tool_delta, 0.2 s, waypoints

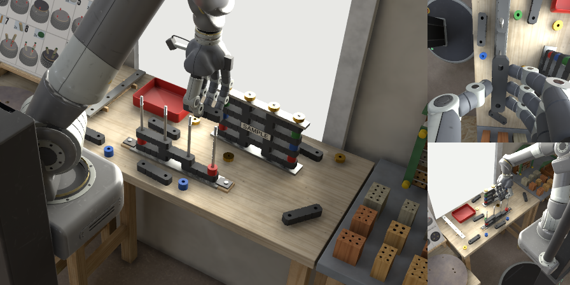R 28 914 1252, -1 100 -3, 50 3 87, 20, tips 0 -22 175, 30 22 178, 0 22 178, -30 22 178. Base. Camera 1975, 4 63 77, 100 -6 0

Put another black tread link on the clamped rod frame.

R497496509501500500485t500515495i500490497m500490497r500492497 B500500500
